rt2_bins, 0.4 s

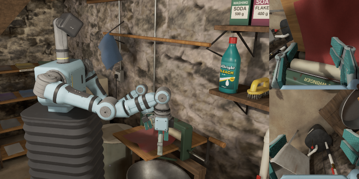R 552 -212 1127, 0 0 -100, 0 100 0, 120. L 457 178 1035, 29 -19 -94, -57 75 -33, 78. Camera 638 -1181 1662, -20 94 -28, 98 20 0

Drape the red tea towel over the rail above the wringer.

0 128 128 128 128 128 128 0 116 154 107 148 139 149 90
